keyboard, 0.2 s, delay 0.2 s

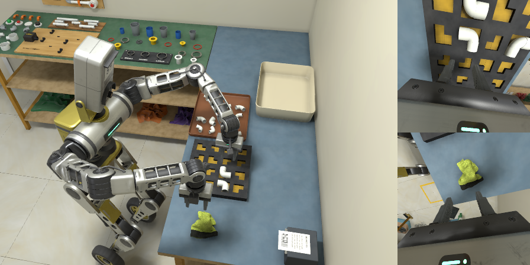R -27 1108 675, 0 100 0, 98 0 -19, 55. L 112 1208 982, 0 100 0, -96 0 26, 42. Base. Camera 1292, -1 73 68, 100 2 0

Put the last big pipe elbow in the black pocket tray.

L> d6 w54 e3
